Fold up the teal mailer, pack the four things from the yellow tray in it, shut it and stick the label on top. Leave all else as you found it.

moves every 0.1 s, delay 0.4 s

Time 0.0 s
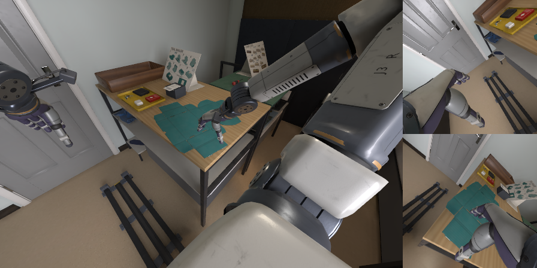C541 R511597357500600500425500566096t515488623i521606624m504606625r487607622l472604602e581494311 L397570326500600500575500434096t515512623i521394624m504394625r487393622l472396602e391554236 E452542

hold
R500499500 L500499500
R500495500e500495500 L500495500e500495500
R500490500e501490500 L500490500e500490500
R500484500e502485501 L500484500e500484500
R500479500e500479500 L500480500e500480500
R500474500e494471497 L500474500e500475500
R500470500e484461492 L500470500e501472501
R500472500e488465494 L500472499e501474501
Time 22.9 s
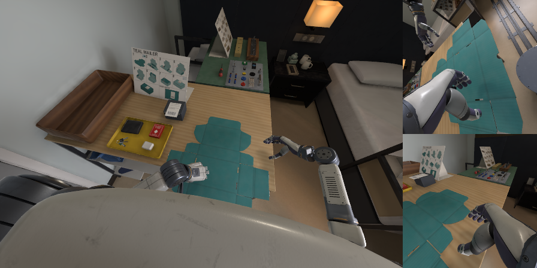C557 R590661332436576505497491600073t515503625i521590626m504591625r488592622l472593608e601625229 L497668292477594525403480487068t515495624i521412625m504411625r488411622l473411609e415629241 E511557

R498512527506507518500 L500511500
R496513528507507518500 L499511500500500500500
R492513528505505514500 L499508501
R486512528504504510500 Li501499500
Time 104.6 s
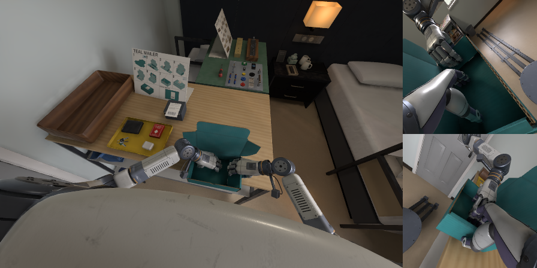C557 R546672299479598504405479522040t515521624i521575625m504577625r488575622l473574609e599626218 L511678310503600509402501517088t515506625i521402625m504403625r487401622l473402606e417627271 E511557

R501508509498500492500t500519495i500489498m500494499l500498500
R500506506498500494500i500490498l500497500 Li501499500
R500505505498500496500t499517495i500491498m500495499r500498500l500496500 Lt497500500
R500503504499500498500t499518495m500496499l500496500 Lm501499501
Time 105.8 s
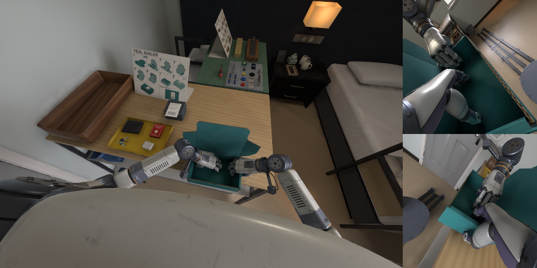C557 R549674301494600501403494523016t517535622i521565624m504566624r488569621l473567609e600626222 L511678311503600509401501517089t515505624i521401625m504402625r487401622l473402606e417627271 E511557

Rt499513496i499492498m500496499r500499500
R501504504t500501500i500500499m500500499r500501500l500501500 Lt497499501
R500506504499500499500t500497500i500502500m500503500r500503500l500503500
R499508504t500495500i500504500m500505500r500505500l500504500 Li500501500
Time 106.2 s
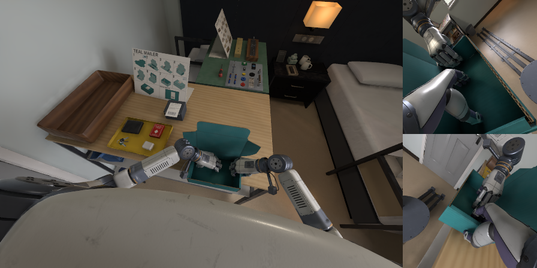C557 R549674301495600501403494523012t517537622i521564625m504565624r488567621l472565609e600626222 L511678310503600510401501517089t515505624i521401625m504401625r487401622l473402606e417627271 E511557

R499509504r500503500l500504500
R499508504i500502500m500502500r500501500l500503500
R499506503t499495500m500499500l500504500
Rt499493501i500502500m500500501l500504500 Lt497500499
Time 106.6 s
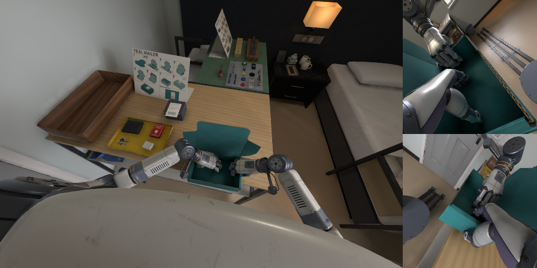C557 R549676301495600501403495523018t517534623i521566625m504568624r488569621l472568609e600626222 L511678310503600510401501517088t515505625i521401625m504402625r487401622l473402606e418627271 E511557

R499502503t499493501r500501501 Lm500497501
Rt499500502i500497501m500497501r500497501l500495500
Rt499502501i500498501r500496501l500495500
Ri500497500m500495500r500495500l500495500 Lt498499500
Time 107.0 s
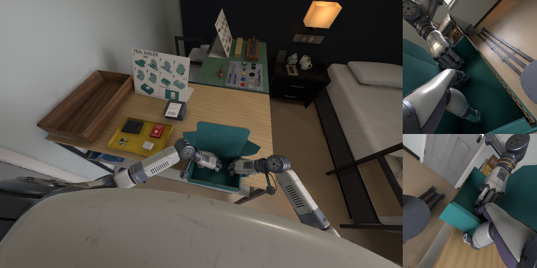C557 R549678301495600501403495522025t516529623i521569625m504569624r488570621l472572609e599626222 L511678310503600510401501517088t515505625i521401625m504402625r487401622l473402606e417627271 E511557

Rt500505500i500494500m500495500r500494500l500495500
Rm500498500r500494500l500495500
Rt500504500m500501500r500499500l500495500
Rt500504500i500501500m500501500l500495500 Lm500497501
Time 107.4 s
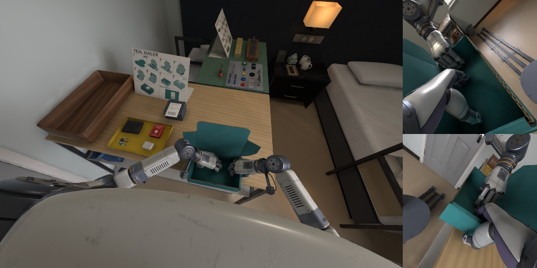C557 R549678301495600501403495523023t515528624i521567625m504566625r488567622l472568609e599626222 L511678310503600510401501517089t515505624i521401625m504402625r487401622l473402606e417627271 E511557

Rt500505499i500495499m500498500r500497499l500496500
Rt502519493i500487496m500493498r500496498l500499500 Li500502500
Rt504532485i499479492m501489496r500494498l501497499
Rt505537480i499477490m501489495r500493498l501496499
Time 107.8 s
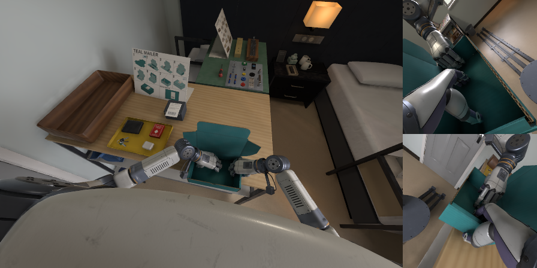C557 R549677301495600501403495522018t515532625i521564626m504566626r488565622l472563609e599626222 L511678310503600510402501517089t515505624i521401625m504402625r487401622l473402606e418627271 E511557

Rm501490496r500495499
Rt504532483i499483493l500499500 Lt497498500
Rr500497499l500499500 Li500501501m500496501
hold
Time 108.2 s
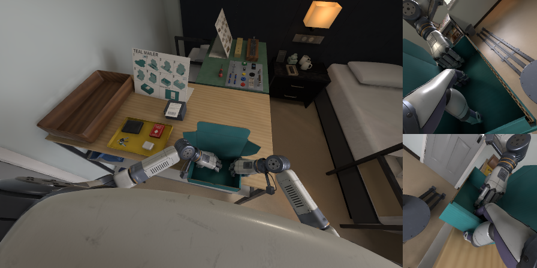C557 R550678301496600501403496522004t516539623i521557624m504559623r488560621l473561609e599626222 L511678310503600510402501517089t515505624i521401625m504402625r487401622l473402606e417627271 E511557

Rm500494497 Lt497498501
Rt502519492i498491496m500497499r500498500
Rt500502500i500499500m500499500r501500500l500501500 Lt497498501
Rt500498500i500502500m500502500r500502500l500502500
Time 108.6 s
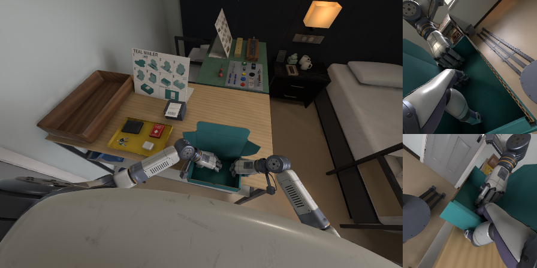C557 R550678301496600501403496523004t516539623i523556624m505558623r487559621l473560609e599626222 L511678310503600509402501517089t515505624i521401625m504402625r487401622l473402606e417627271 E511557

Rt500497500i501504500m500504500r500505500l500503500
Rt500490499i501510500m500511500r500510500l500509500 Lm500496501
Rt500488500i499511501m500510501l500509500
Rt499488500m500506501l499508500
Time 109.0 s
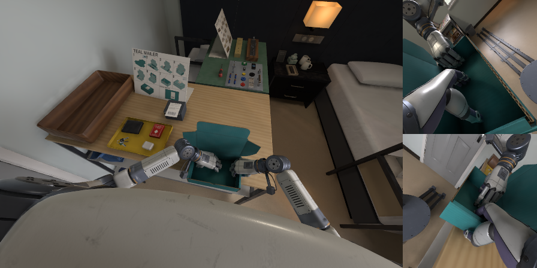C557 R549678301496600501403496522008t516535624i523558625m505559624r488560621l473562609e599626222 L511678310503600509401501517088t515505625i521401626m504402625r487401622l473402606e417627271 E511557

Rt499495501m499502501r500502501
R501497503i499501500 Li500502500
R502488503l500501500
R502477503 Lt498499499
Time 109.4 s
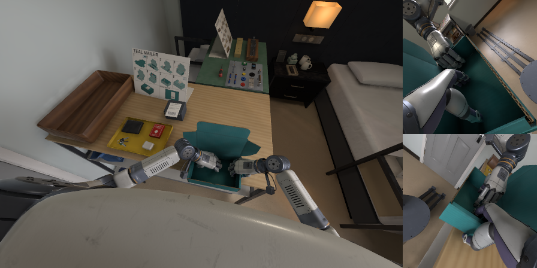C557 R549678301495600501403495522031t515523623i522569625m505569625r488569621l473571609e599626222 L511678310503600510401501517088t515505625i521401626m504402625r487401622l473402606e417627271 E511557

R502468504499499497500
R502463505498498495500e508497512
R502461506498498493500 Lm500496500
R505467505498498494500
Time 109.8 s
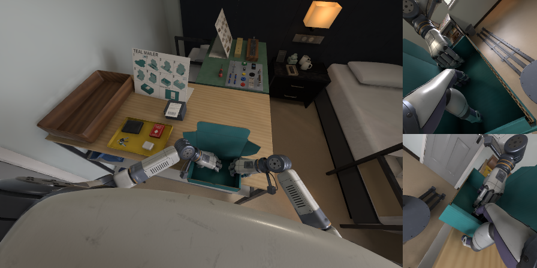C557 R549672301496600501403495523031t515523624i521569625m504569625r488570622l473572609e601625222 L511678310503600510401501517088t515505624i521402625m504402625r487401622l473402606e417627271 E511557

R511482503498499494500
R514498502498499495500
R510508502 Lt498499501
R505512502
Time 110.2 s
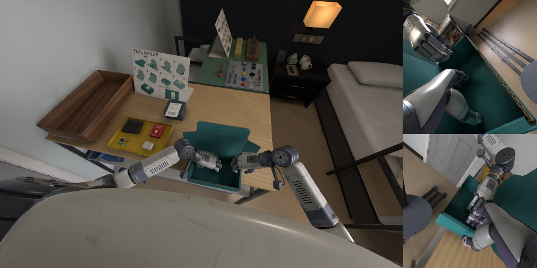C557 R551659301503600500402503520031t515523624i521569625m504569625r488570622l473572609e604624227 L511678310503600510402501517089t515505624i521401625m504401625r487401622l473402606e417627271 E511557

R502515502
R503517503i500501500 Lt499499500m500496501
R506522502 L494520502t499499500
R508524502i499503502m500502501 Li500503501m500497501
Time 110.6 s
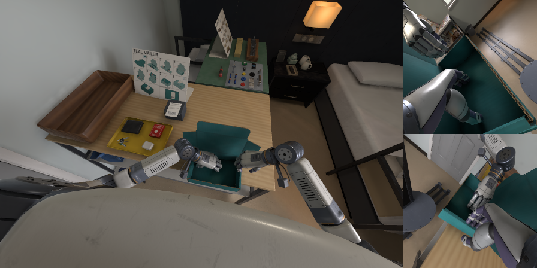C557 R555659301507600499402507519030t515523624i521569625m504569625r488570622l473572609e606622228 L511678310502600509402501517089t515505624i521401625m504401625r487401622l473402606e417627271 E511557

Ri499504503
Ri499505503m500504502
Ri499506503m500504503 Lt500501500
Ri499507503m501505503
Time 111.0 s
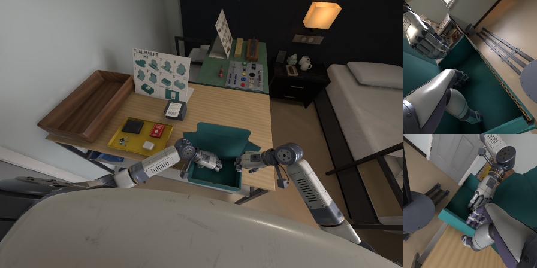C557 R555660302504600500402504519029t515523624i521567623m504568623r488570622l473572609e607622228 L512678311503599510401501517088t514503624i521401625m503400625r487401622l473402606e419627272 E511557

Lt501501500m501498500
Ri499508503m501505503
R507522502i499508503 L496519503t501502500m501499500
R504514503499500497500i499508503m500505503 L498513502499501500500m502499501
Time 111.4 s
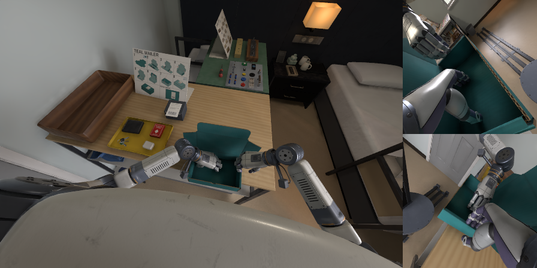C557 R555660302503600500402503519029t515523624i521567624m504568624r488570622l473572609e607622228 L512678311503599510401501517088t514504624i521402626m503400625r487401622l473402606e419627272 E511557

R502504503499500499500t500499500i499510503m500507503r500502500l500502500 L501505502500500500500t502503500i501502500m502499501l499498499
R506495500i499511503m500507503e502498495 L502501502501496500500
R512488496500501499500t500498500i499512502m500508502r500503500l500502500 L502498502502491500500
R519482490i500501500m500504501 L502497502504485501500l500498499
R525481488t500498500i501495498m500498498l500501500 L503497500505481501500t500499501i500499500m499500500
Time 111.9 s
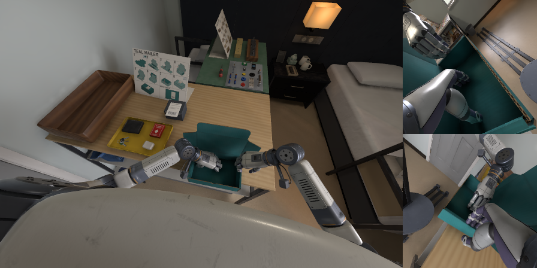C557 R555659301503600500402503519031t515523624i521569625m504570625r488570622l473573609e607622227 L511678310503599510401501517088t515505624i521402626m504401626r487401622l473402606e418627271 E511557

R527484495497504504500m500496498 L504497500506480501500t499495501i499501500m499500499
R526488506494508508500r500501500l500501500 L505498503506480501500t499498500i500498500m499501499
R521492519492512512500 L505499513505484501500t499496501i500501501m499499500
R515494526492513513500t500499500m500501500r500501500l500501500 L507500522503489500500t500502499i500498500m499502500
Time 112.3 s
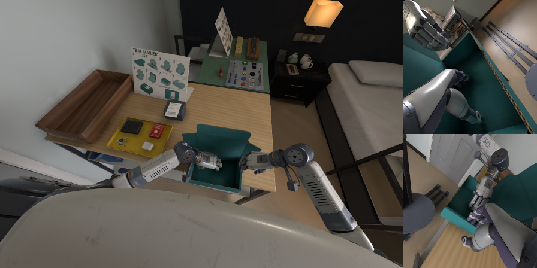C557 R561654297503600500402503520040t515522624i521577627m504577627r488573622l473575609e611619221 L512677310500599514400500501091t516507624i522403626m505399626r487401622l473402606e418629263 E511557

R511497529491514514500i500501500m500501500 L507500532
R509497530491514514500t500498500r500501500l500502500 L508500536
R509498530491514513500 L508500539t500501500
R510498530492514513500i500501500m500501500r500501500 L508501539e517499527
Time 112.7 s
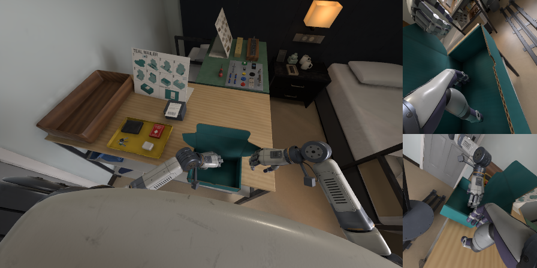C557 R569650303487599490407491535038t515520624i521573625m504574626r488574622l473576609e613617223 L514676315496598520402500479087t515504625i521402626m504400626r487401622l473401605e423632256 E511557

R511499529492514513500 L508501540l499499500
R510500528492514514500t500499500i500501500r500501500l500501500 L508501539
R510500528491514514500 L507500539
R510500528491513514500t500499500i500501500m500501500r500502500 L507500537
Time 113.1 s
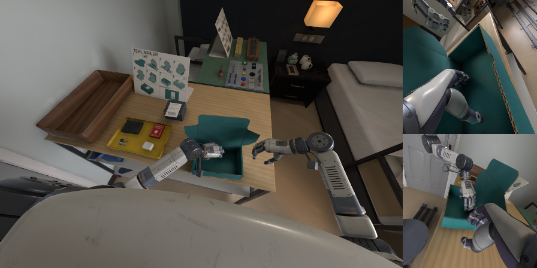C557 R572648314468593483417481552040t515519624i521575625m504575626r488575622l473577609e610619231 L517676329496598520402500478089t515505625i521401626m504402626r487401622l473401605e429632266 E511557

R511500528491514513500 L506500531
R511500528492514513500t500499500i500501500m500501500l500501500 L505501522
R511501527492514513500 L503501514
R511501526492514514500t500498500i500501500m500501500r500501500l500502500 L502500510500500500500
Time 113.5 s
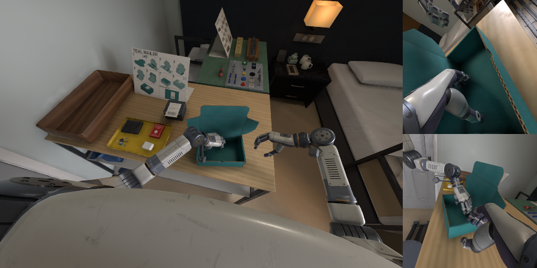C557 R574647323450584480430475567042t515518624i521575625m504575626r488576622l473578609e607620239 L519676342496598520402500478089t515505625i521401626m504402626r487401622l472401605e435630277 E511557

R511502525491514513500 L500500506497506500500l500501500
R511502526491514513500i500502500m500502500r500501500 L498500503494513500500l499500500
R511502526492514513500m500501500 L496501501492518500500
R510502526492514514500t501499500m500501500r500501500l499501500 L496501500492519499500l500501501
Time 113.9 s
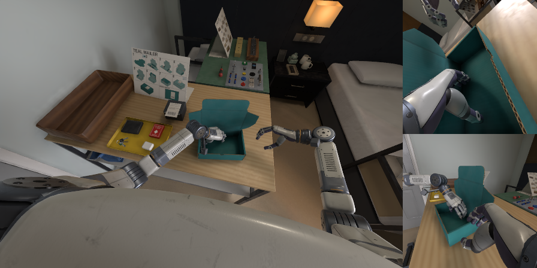C557 R578647334433572482448472581044t515517624i521576625m504576626r488577622l473579609e604621247 L520676349496598520402500478089t515505625i521401626m504402626r487401622l472401605e438628282 E511557

R510502525492514513500 L497503498493516499500l501500500
R510503524491514513500t500498500i500501500m500501500r500501500 L497506496494512499500
R511503524491514513500r500501500l500501500 L497512496
R511504524491514514500m500501500r500502500 L495516498498503500500l499499500
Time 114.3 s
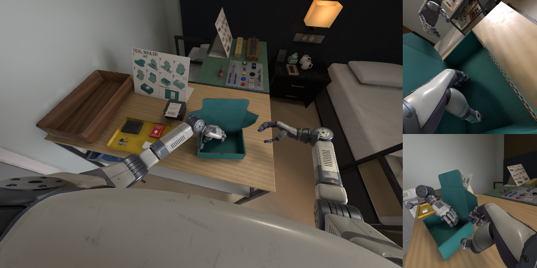C557 R581647344418557488469475592046t515516624i521578625m504578626r488578622l473580609e601620253 L520676349499599512400499498089t515505625i521401626m504402626r487401622l472401605e438624289 E511557

R510504523492514514500r500501500 L495517499
R510504524491514513500t500499500i500501500m500501500r500501500l500501500 L493519499
R509505525491514513500 Lt500499500m501499501
R508505526491513513500m500501500r500501500l500501500 L493520500
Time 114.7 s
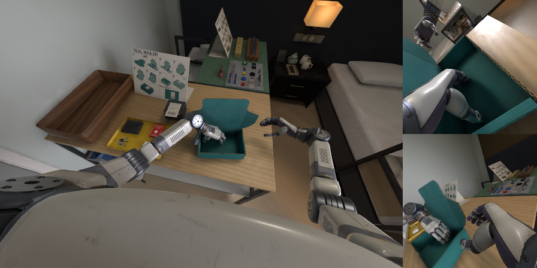C557 R585647354408540498490482598049t515515624i521579625m504579626r488579622l472581609e599619260 L519678349502600507400501509089t515506625i521402626m504402625r487401622l473402606e439623293 E511557

R507506522493512511500
R505504518494509509500
R503504511496506505500 Lm501499501
hold
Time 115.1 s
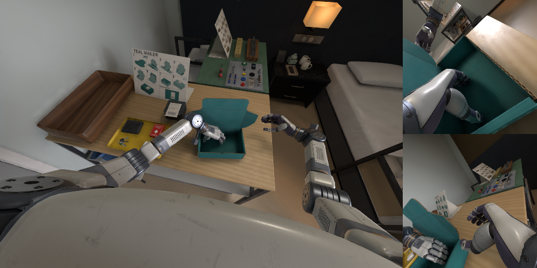C557 R588648364403522513512495599051t515514624i521579625m504580626r488580622l472583609e596618266 L519678350502600508400501509089t515505624i521401625m503402625r487401622l472401605e439623294 E511557

Li500501500
hold
Lm502499501
Lt500499500
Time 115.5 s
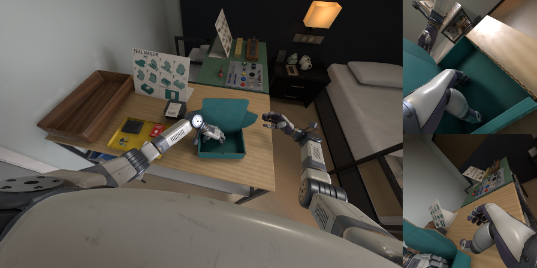C557 R589648367403516519519500598051t515514624i521579625m504580626r488581622l472583609e595618267 L519678350502600508400501509089t515505624i521401625m504401625r487401622l472401605e439623294 E511557

hold
R500503504 Li500502500
hold
Lm501499502
Li499502500
Lt499498500
hold
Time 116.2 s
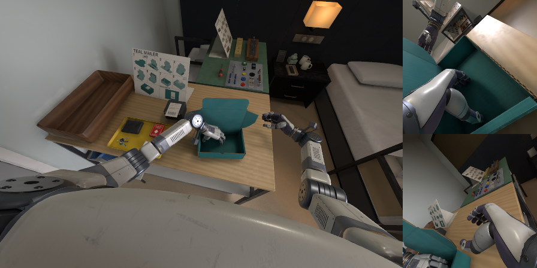C557 R589648367403517519519500598051t515514624i521579625m504580626r488581622l472583609e595618268 L519678350502600508400501509089t516505624i521401625m504401625r487401622l472401605e439623294 E511557

R500501504 L494519499i500499500
Re500505499 Le500507496
Re500511496 Le499511496
Re501518493 Le497515498
Re502521492 Le496517499
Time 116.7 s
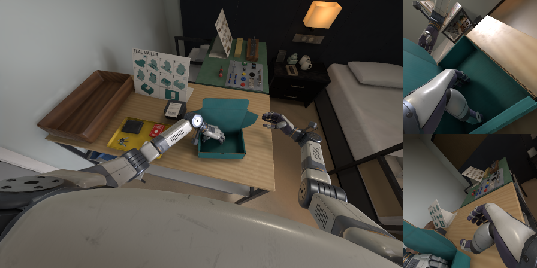C557 R589648367403517519519500598051t515514624i521579625m504580626r488581622l472583609e595618268 L519678350502600508400501509088t515505624i521403625m504401625r487401622l472401605e439623294 E511557

Re503523492 Lt499499501e495520500
Re503524492 Lt499499501m501500501e495521500
Re503523493 Le495520500
Re503520495 Le496518499
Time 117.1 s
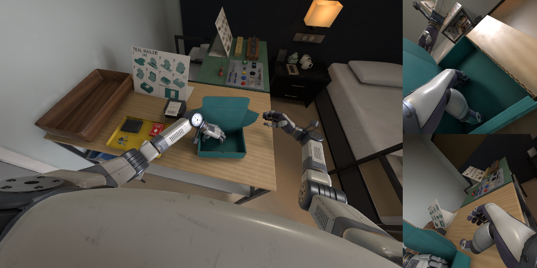C557 R589644368403517519519500598051t515514624i521579625m504580626r488581622l472583609e595619266 L519674350502600508400501509089t515505624i521401625m504401625r487401622l472401605e438622294 E511557

R500502503e502516497 Le497516498
Re502511498 L494520500t499499500
hold
hold
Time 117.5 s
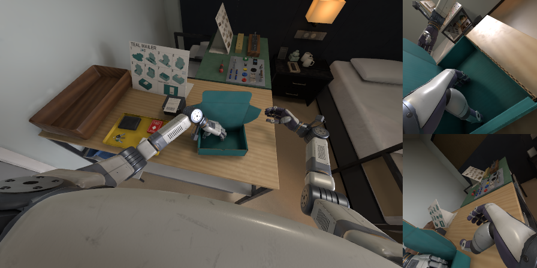C557 R589635368403517519519500598051t515514624i521579625m504580626r488581622l472583609e596619263 L519665350502600508400501509089t515505625i521401625m504401625r487401622l472401605e436621295 E511557

hold
hold
hold
R497502519500494495500t500498500i500503500m500502500r500502500l500502500 Lm502501502
